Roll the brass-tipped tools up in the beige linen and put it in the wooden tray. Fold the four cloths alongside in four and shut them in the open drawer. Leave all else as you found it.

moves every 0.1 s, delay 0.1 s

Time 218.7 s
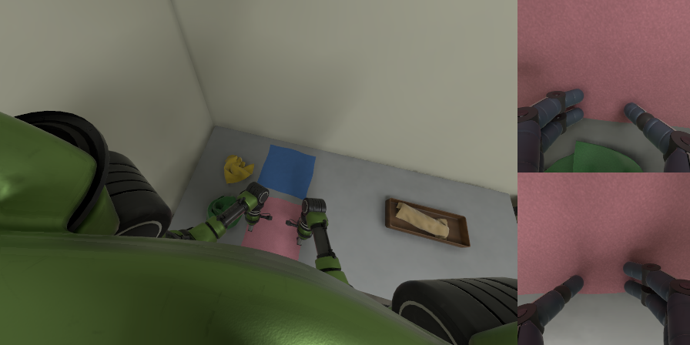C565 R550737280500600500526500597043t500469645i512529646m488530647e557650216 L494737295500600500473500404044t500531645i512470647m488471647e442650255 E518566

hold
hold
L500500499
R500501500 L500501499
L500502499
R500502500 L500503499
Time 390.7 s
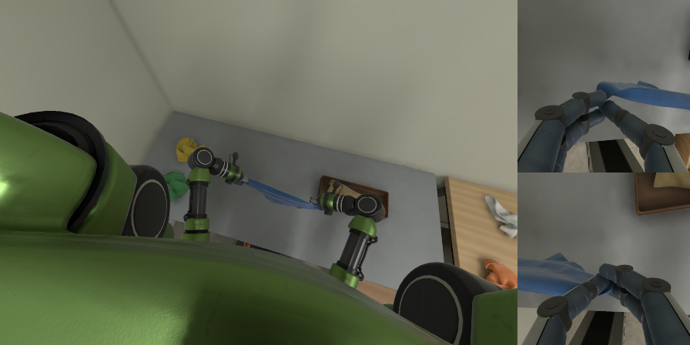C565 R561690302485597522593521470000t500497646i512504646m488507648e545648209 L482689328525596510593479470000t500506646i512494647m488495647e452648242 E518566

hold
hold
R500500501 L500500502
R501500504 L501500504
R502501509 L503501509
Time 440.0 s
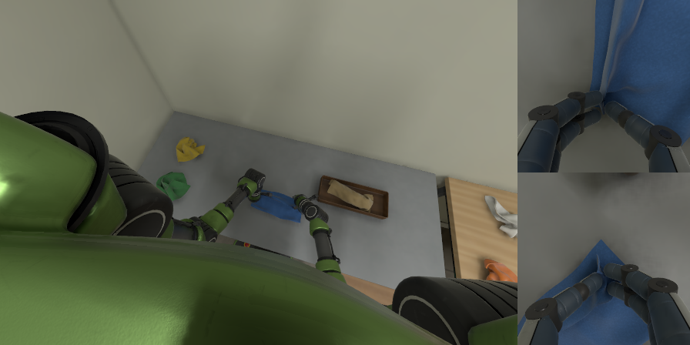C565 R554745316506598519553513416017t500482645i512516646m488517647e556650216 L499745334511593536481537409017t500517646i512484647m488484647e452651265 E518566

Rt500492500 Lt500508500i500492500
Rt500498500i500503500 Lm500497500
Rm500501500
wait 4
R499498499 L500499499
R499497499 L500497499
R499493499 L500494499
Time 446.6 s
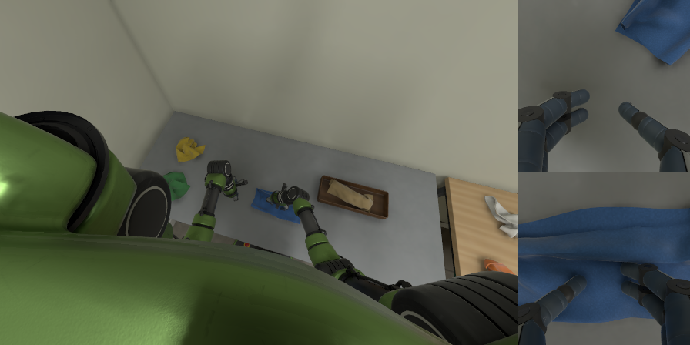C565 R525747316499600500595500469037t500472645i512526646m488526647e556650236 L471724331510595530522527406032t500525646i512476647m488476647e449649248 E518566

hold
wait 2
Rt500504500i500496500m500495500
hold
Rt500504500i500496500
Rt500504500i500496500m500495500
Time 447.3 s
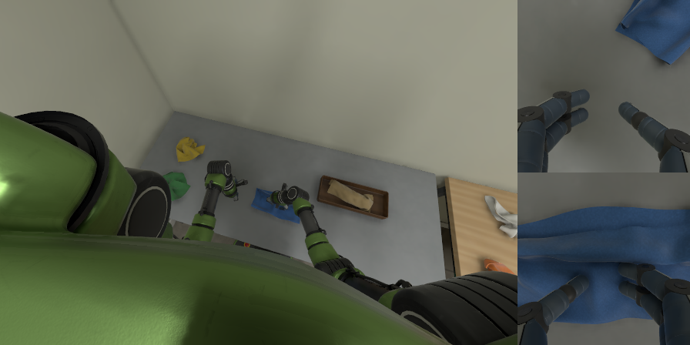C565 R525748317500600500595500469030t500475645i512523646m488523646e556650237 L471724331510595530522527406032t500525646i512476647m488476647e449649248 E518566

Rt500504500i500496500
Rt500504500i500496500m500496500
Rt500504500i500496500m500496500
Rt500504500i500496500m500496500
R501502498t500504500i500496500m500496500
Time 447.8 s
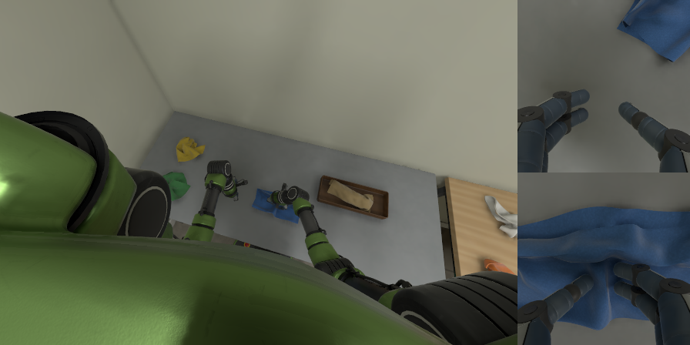C565 R525748317499600500595501469020t500481645i512519646m488517646e556650237 L471724331510595530522527406032t500525646i512476647m488476647e449649248 E518566

Rt500504500i500496500m500496500
Rt500504500i500496500m500496500
Rt500504500i500496500m500496500
Rt500504501i500496501m500496501
Rt500504501i500496501m500496501
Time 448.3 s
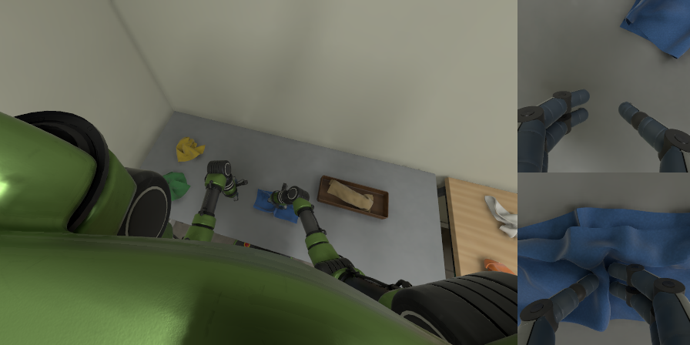C565 R526748317499600500595501469009t500486645i512513646m488512646e556650237 L471724331510595530522527406032t500525646i512476647m488476647e449649248 E518566

Rt500504500i500496500m500495500
R500502497t500501500i500494500m500494500
Ri500493499m500493499
Ri500493499m500493499
R500502498i500498499m500493499
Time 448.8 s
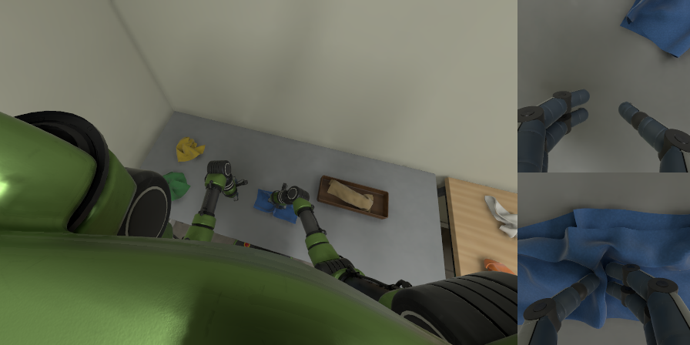C565 R525747317499600500595501469005t500486646i512510648m488507647e556651236 L471724331510595530522527406032t500525646i512476647m488476647e449649248 E518566

Rt500502499m500493499
R500501498t500506498i500494498m500496498
Rt500509496i500492497m500494497
Rt500511495i500490496m500494496
R500502498t500510496
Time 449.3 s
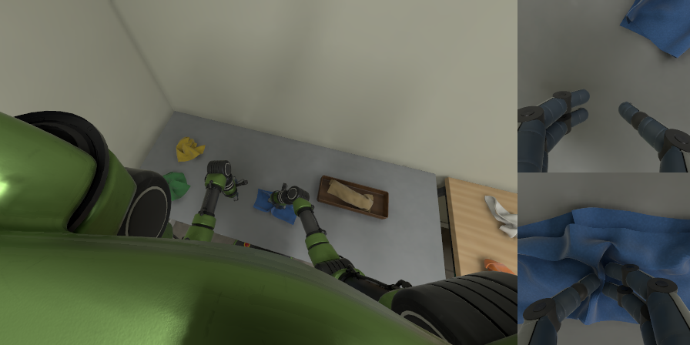C565 R525747316499600500595500469001t500489645i512510647m488504646e556650236 L471724331510595530522527406032t500525646i512476647m488476647e449649248 E518566

hold
hold
hold
hold
hold
hold
hold
R501502498
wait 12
R500500498
R500497498 L500499499499499500500
R500492498500500499500 L500499498499497499500
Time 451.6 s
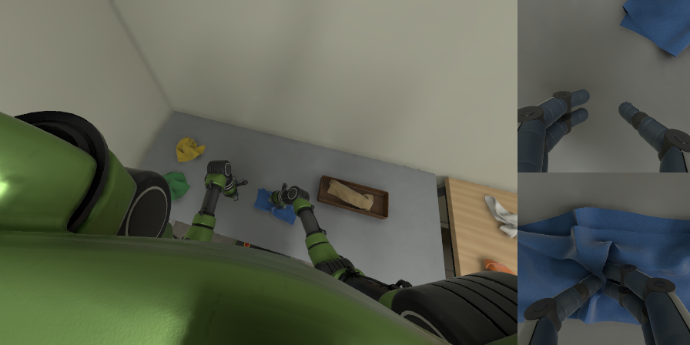C565 R525747316499600500595501469000t500490644i512507646m488505646e556651236 L471724331510595530523527406032t500525646i512476647m488476647e449649248 E518566

R501486499 L499498497499495499500
R501481499500500498500 L499497496499494499500
R500477499i500495498 L499496496498494499500
R500476498500499498500 L499496496498493498500
R501476499500500498500 L499495496498493498500
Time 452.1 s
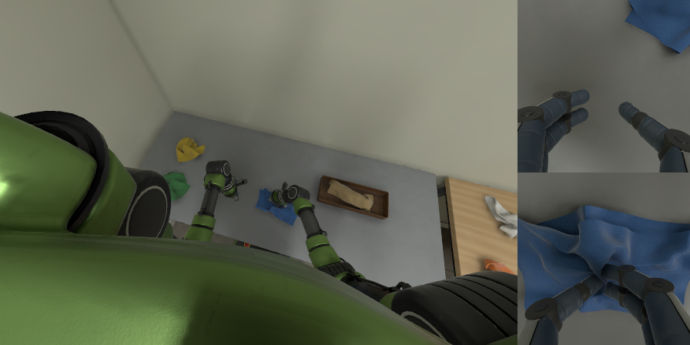C565 R526741316501600500595499469000t500491644i512505646m488505646e556651232 L471723330509596528530524408032t500525646i512476647m488476647e449649247 E518566

R501476499500500498500 L499495495498492498500
R501475499499500498500 L499494495498492499500
R502475499 L499494495498492498500
R502475499499500498500 L499493494498491498500
R503476499 L500492493498490497500
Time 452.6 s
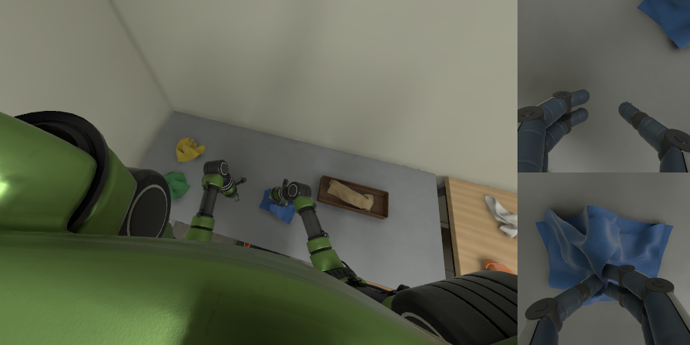C565 R526731316504600499595496470000t500491644i512505646m488505646e557651229 L470721329509596526541521411032t500525646i512476647m488476647e450649245 E518566

R504476499500500498500 L500491493498490498500
R505476499500500498500 L501490493498490498500
R506476499499500498500 L501489493499490498500
R506476499 L502488492499490497500
R507476499499500498500 L502487492499490497500
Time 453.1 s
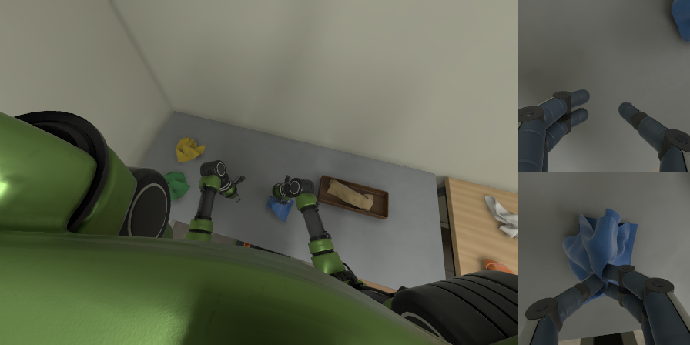C565 R528721316506600498595493470000t500491644i512505646m488505646e557651228 L471717326508597525554517417032t500525646i512476647m488476647e450648241 E518566

R508477499 L503486491498490497500
R508477499 L503485491498490498500
R509477499499500498500 L503485491498490498500
R509478499 L503485491499490498500
R509479499500500498500 L504485492499491498500
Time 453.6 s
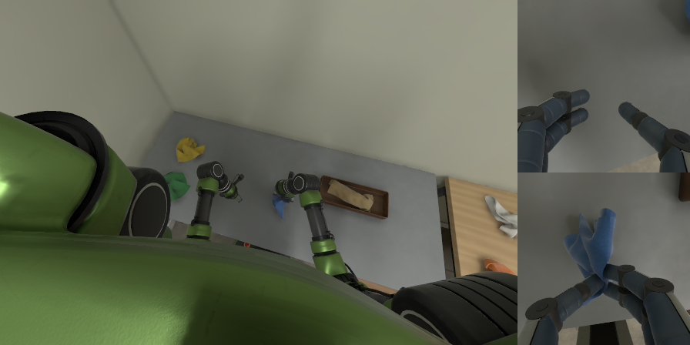C565 R531712316508600498595492470000t500491644i512505646m488505646e557651227 L472712323508597523565513425032t500525646i512476647m488476647e450647238 E518566

R508482499 L503486492499492498500
R506486499500500499500 L503489493499494498500
R504490500 L501492495500495499500
R503495499499500499500
R501497500 L500498498500499500500
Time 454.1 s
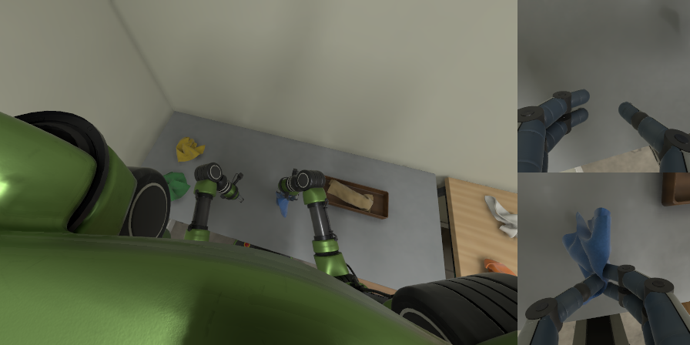C565 R534705316510599497595490470000t500491644i512505646m488505646e557651227 L473707320507597523573510433032t500525646i512476647m488476647e449645233 E518566

hold
hold
hold
hold
hold
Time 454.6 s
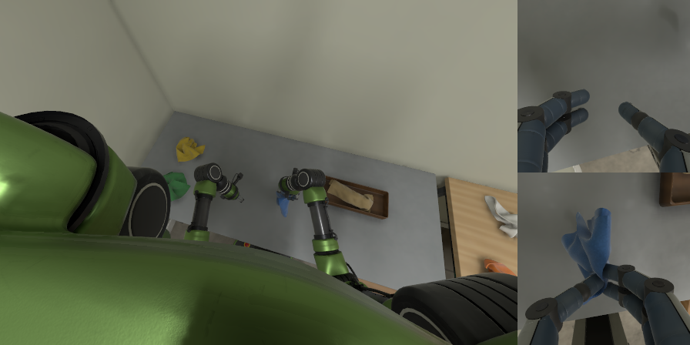C565 R535705316511599497595489470000t500491644i512505646m488505646e557651227 L473706320507597523574510433032t500525646i512476647m488476647e449645233 E518566

hold
hold
hold
hold
B498499500
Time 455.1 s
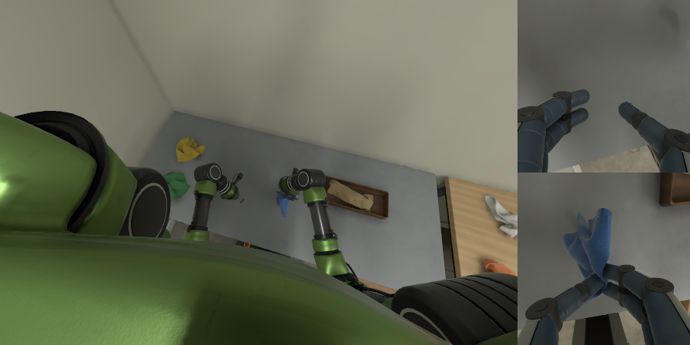C565 R535705316511599497595489470000t500491644i512505646m488505646e557651227 L473706320507597523574510433032t500525646i512476647m488476647e449645233 E518566

B492497500
B483493500
B473488500
B465484500
B457481500
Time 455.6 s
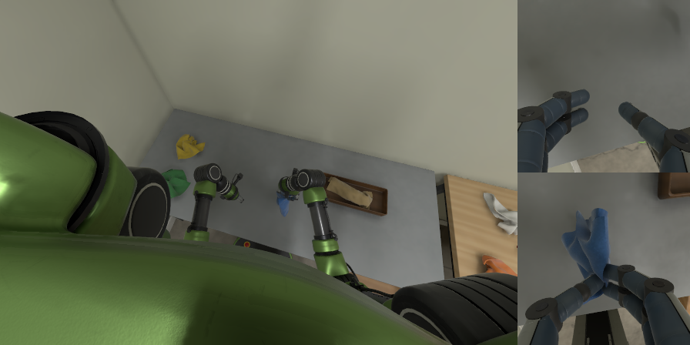C566 R535705314511599496595489470000t500491644i512505646m488505646e557650224 L473707318508597522574510433032t500525646i512476647m488476647e450645230 E518566

B450478500
B444476500
B441475500
B439474500
B438473500
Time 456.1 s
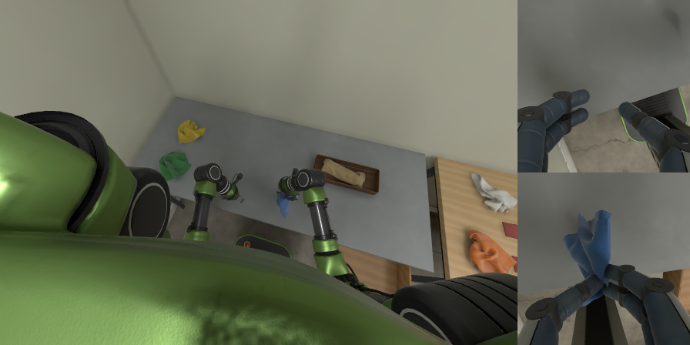C565 R534705316511599497595489470000t500491644i512505646m488505646e557651223 L473706320507597523574510433032t500525646i512476647m488476647e450645229 E518566

B439473500
B441474499
B445476499
B450478500
B456481500
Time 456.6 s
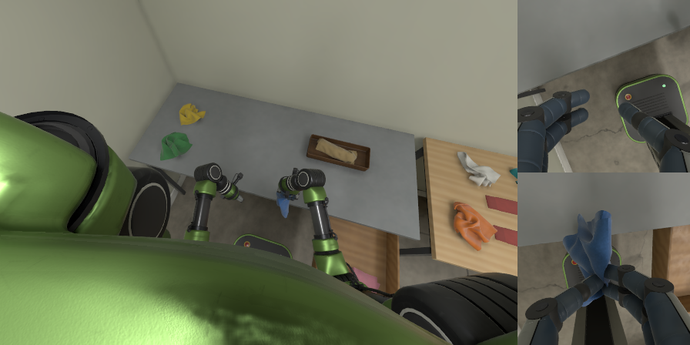C565 R534704317510599497595489470000t500491644i512505646m488505646e557651228 L473706321507597523574510433032t500525646i512476647m488476647e449645234 E518566

B464484500
B473488500
L500501503 B482492500
R500501503 B491496500
B497496500
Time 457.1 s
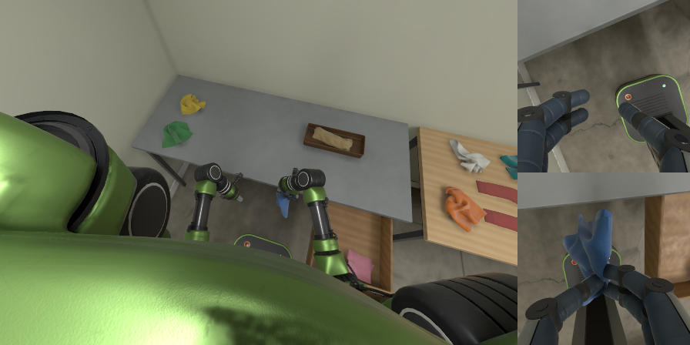C565 R535704317510599497595489470000t500491644i512505646m488505646e557651229 L473706321507597524574511433032t500525646i512476647m488476647e449645235 E518566

B499489500
B498479500
B496469500
B494459500
B493451500
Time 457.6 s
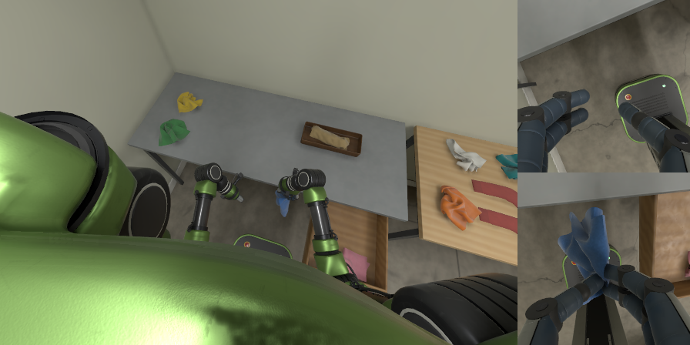C565 R536705315511599496595488470000t500491644i512505646m488505646e560651225 L474707319508597523574510433032t500525646i512476647m488476647e452645231 E518566

B492445500
B492441500
B492438500
B492436499
B491436499
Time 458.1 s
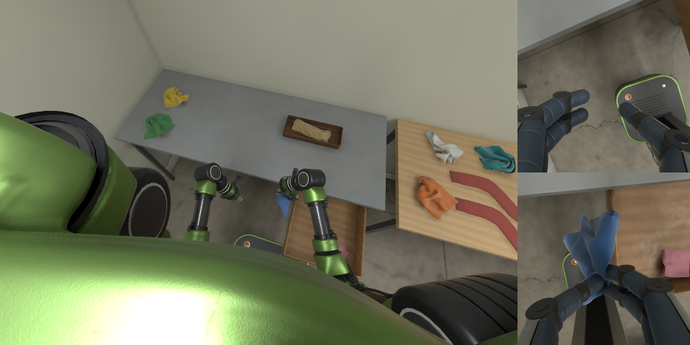C565 R535705316511599497595489470000t500491644i512505646m488505646e557651227 L473706320507597523574510433032t500525646i512476647m488476647e449645234 E518566

B491438500
B492442500
B493446500
B494453500
B495461500
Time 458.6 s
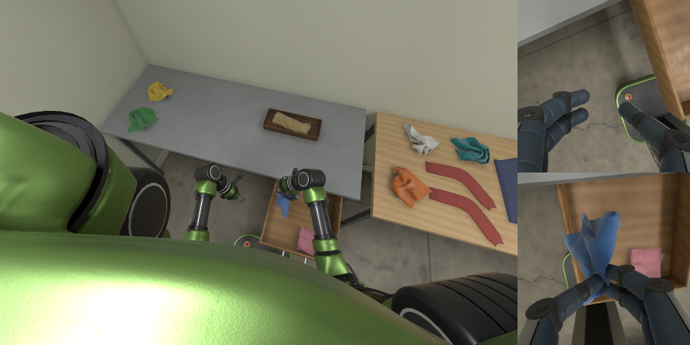C565 R534705316510599497595489470000t500491644i512505646m488505646e558651227 L472706321507597523574511433032t500525646i512476647m488476647e450645233 E518566

B496470500
B497479500
B499489500
hold
hold
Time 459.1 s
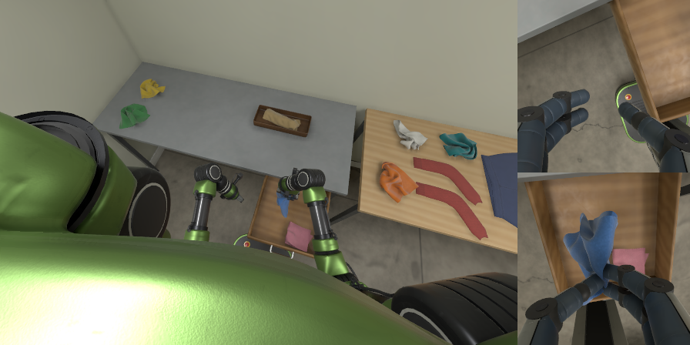C565 R534705316510599497595489470000t500491644i512505646m488505646e555651228 L472706321507597523574511433032t500525646i512476647m488476647e448645234 E518566

hold
hold
hold
hold
hold
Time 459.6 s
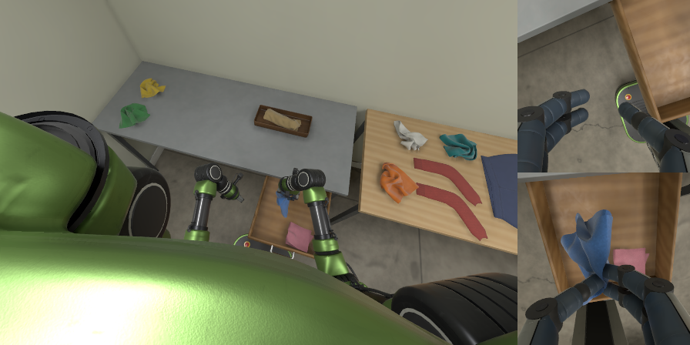C565 R535705316511599497595489470000t500491644i512505646m488505646e557651227 L473707320507597523574510433032t500525646i512476647m488476647e449645233 E518566

hold
hold
hold
hold
hold
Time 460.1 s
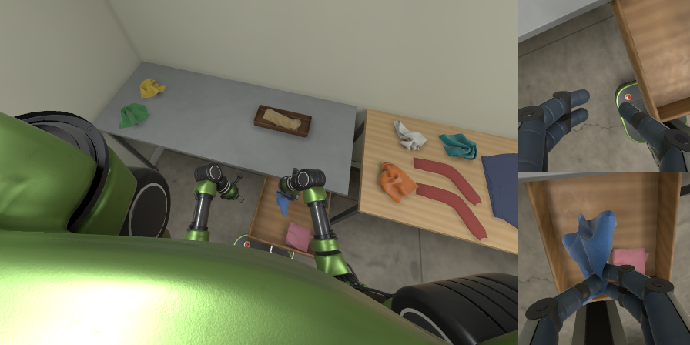C565 R535705316511599497595489470000t500491644i512505646m488505646e557651227 L473707320507597523574510433032t500525646i512476647m488476647e449645233 E518566

hold
hold
hold
hold
hold
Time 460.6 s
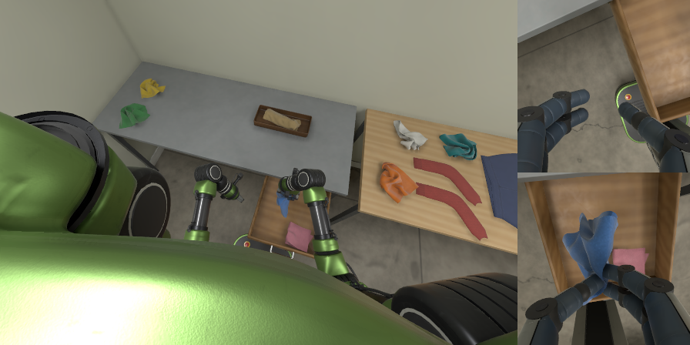C565 R535705316511599497595489470000t500491644i512505646m488505646e557651227 L473706320507597523574510433032t500525646i512476647m488476647e449645233 E518566

hold
hold
hold
hold
hold
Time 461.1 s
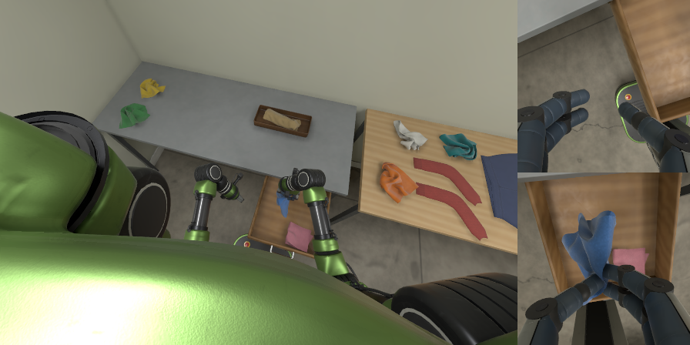C565 R535705316511599497595489470000t500491644i512505646m488505646e557651227 L473706320507597523574510433032t500525646i512476647m488476647e449645233 E518566

hold
R498499499 L499499500
R496499498 L497499501
R491500497500500501500 L494499503500499501500
R487500495 L490499504
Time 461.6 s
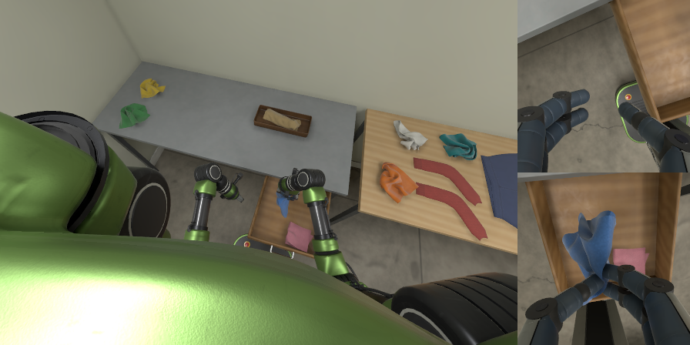C565 R534704316511599497595489470000t500491644i512505646m488505646e557651227 L473706321507597523574510433032t500525646i512476647m488476647e449645234 E518566

R481500494501500502500 L486499506501499502500
R476499493501500503500 L483499509501498502500
R472500492501499503500 L480498511501498502500
R469500491501499503500 L478498512501497502500
R467500490501499504500 L477498512501498503500
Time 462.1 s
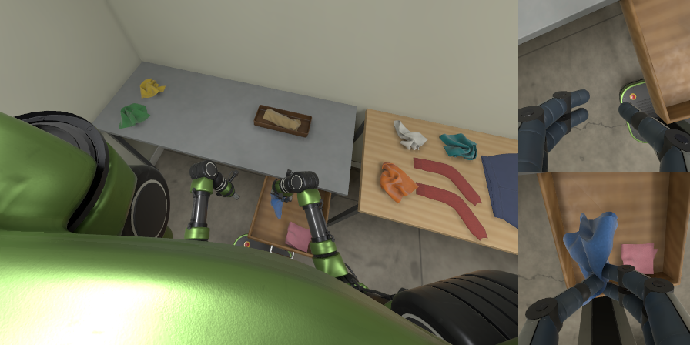C565 R526705314508600497595492470000t500491644i512505646m488505646e558651226 L467706324505597524575512435032t500525646i512476647m488476647e452646236 E518566

R466500490501500504500 L476498513501497503500
R467500490501500504500 L476498513500498503500
R467500490501500504500 L476498513500497503500
R467500490501500504500 L477498512501498503500
R467500490501499504500 L477497513501498503500
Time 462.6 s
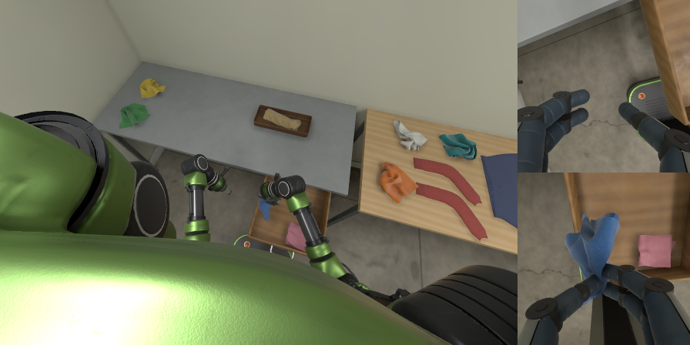C565 R512705310503600499595497470000t500491644i512505646m488505646e559651225 L457706330501597525577515437032t500525646i512476647m488476647e455648241 E518566

R467500490501499504500 L477497513501497503500
R467499490 L476498513501497503500
R466499491502500504500 L476498512501497503500
R467500491 L477498512501498503500
R468500491501500504500 L478497512501498503500
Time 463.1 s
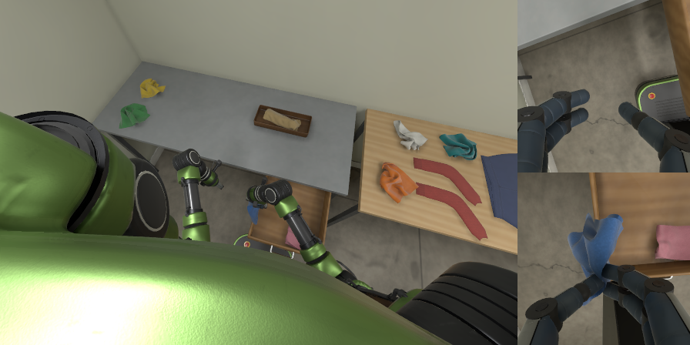C565 R497705306498600501596502471000t500491644i512505646m488505646e559651227 L446705336496596526578519441032t500525646i512476647m488476647e456649249 E518566

R471500491501500504500 L480498511
R475499492 L482498509500498502500
R480500493 L486499507500498502500
R486499495501499502500 L490498505
R491500496 L494499503
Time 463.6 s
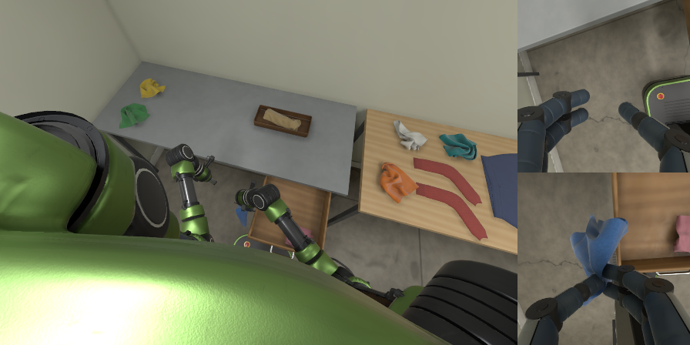C565 R486705304495600502596506471000t500491644i512505646m488505646e558651229 L439704340493596526579522443032t500525646i512476647m488476647e455650253 E518566

L497499501
R498499498500500501500
R500499499
hold
hold
hold
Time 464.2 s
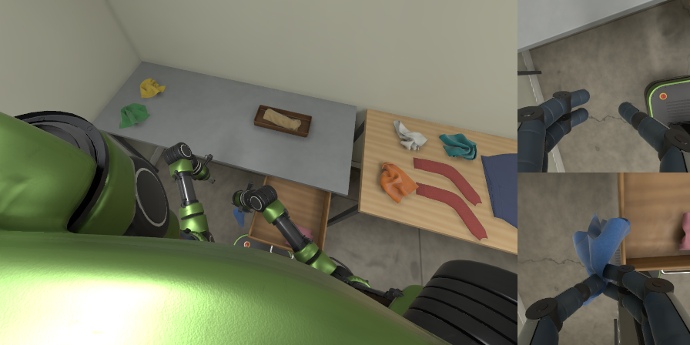C565 R484705303493600502596507472000t500491644i512505646m488505646e558651229 L437704341492596526579522443032t500525646i512476647m488476647e455650255 E518566

hold
R501499498 L501499498
hold
hold
L501499499
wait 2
R501502499 L501501499
R501507499e500508500 L500507499e500507499
R501515499e500516500 L500515499e500516499
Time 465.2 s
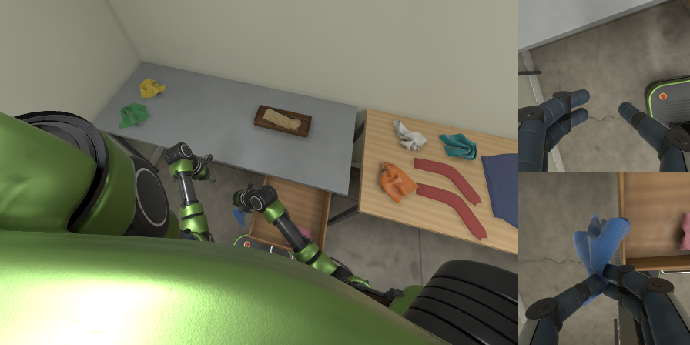C565 R484705303493600502596507472000t500491644i512505646m488505646e558651229 L437704341492596526579522443032t500525646i512476647m488476647e455650255 E518566

R500524499e500524500 L500524498e500523499
R500531499e500526501 L501531499e500526499
R500531499e500527501 L501530499e500526499
R500529499e500527500 L501529499e500526499
R500527499e500527500 L500526499e500527499
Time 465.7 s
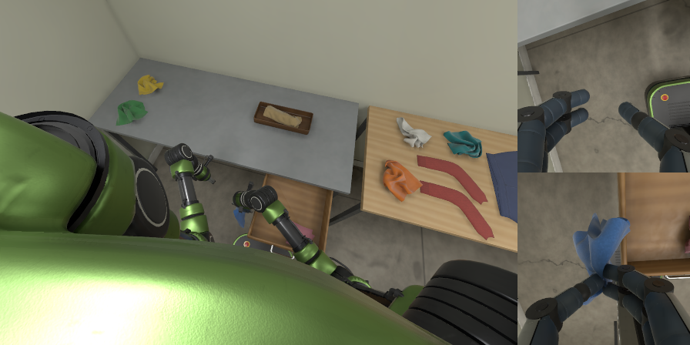C565 R484707303493600502596507472000t500491644i512505646m488505646e558652229 L437706341491596526579523443032t500525646i512476647m488476647e455651254 E518566

R500526499e500527500 L500526499e500527499
R501526499e500527500 L500526499e500527499
R501524499e500527500 L500524499e500527499
R501519499e500527500 L500519499e500527499
R500512498e500519500 L500511499e500519499
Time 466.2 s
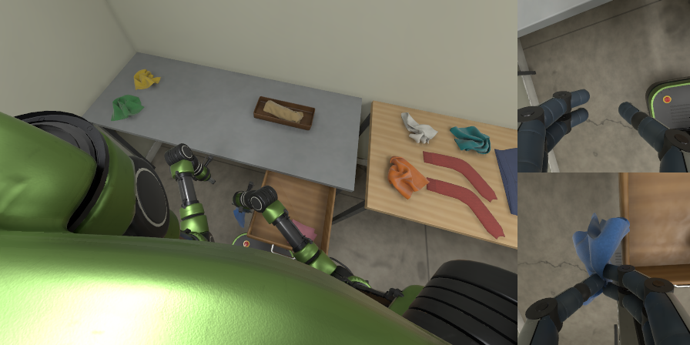C565 R484706303493600502596507472000t500491644i512505646m488505646e558652229 L437706341491596526579523443032t500525646i512476647m488476647e455651255 E518566

hold
hold
hold
R501500499
hold
